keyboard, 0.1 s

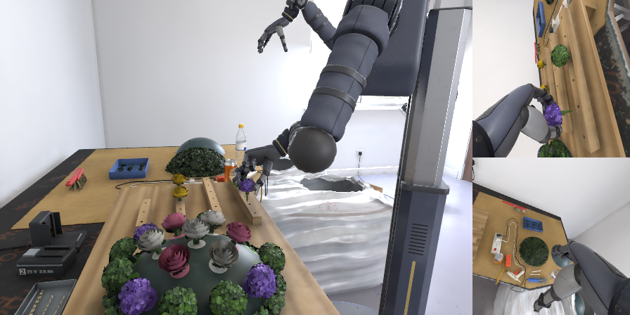R 160 -132 1441, 0 100 0, -93 0 37, 96, tips 15 -12 123, 21 106 124, 4 106 125, -13 107 122, -28 104 102. L 38 305 884, -44 73 -53, 76 -1 -65, 39, tips 15 -18 124, 23 -72 125, 6 -73 125, -10 -40 60, -21 -39 54. Base. Camera 471, 0 24 97, 100 -1 0

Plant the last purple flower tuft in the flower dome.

L> a6 r2 s13 k3 e3 j1 x16
